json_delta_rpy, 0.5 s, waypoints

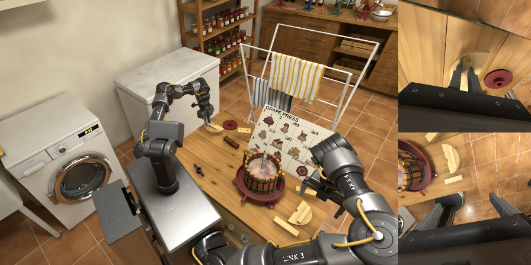R 470 -271 1100, 0 0 -100, 21 -98 0, 110. L 553 542 855, 6 -18 -98, 97 26 1, 15. Base. Camera -53 -415 1825, 36 64 -68, 84 -53 -6

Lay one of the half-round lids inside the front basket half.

{"right": {"position": {"x": -0.6, "y": -0.2, "z": 0.2}, "rotation": {"roll": 0.0, "pitch": -0.1, "yaw": 0.0}}, "left": {"position": {"x": -123.3, "y": -136.3, "z": 72.1}, "rotation": {"roll": -0.1, "pitch": 0.3, "yaw": -0.5}, "grip": 0.00}}
